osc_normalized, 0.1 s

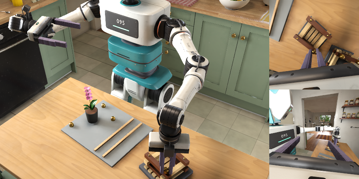R 412 -54 382, -37 93 -7, 93 35 -13, 128. L 559 534 94, 0 0 -100, -54 84 0, 19. Base. Camera 1130 837 952, -62 -48 -61, -61 80 -1

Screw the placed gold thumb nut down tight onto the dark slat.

[0.000, 0.000, 0.000, 0.000, 0.000, 0.000, -1.00, 0.000, 0.000, 0.000, 0.000, 0.000, 0.000, 0.52, 0.000, 0.000, 0.000]
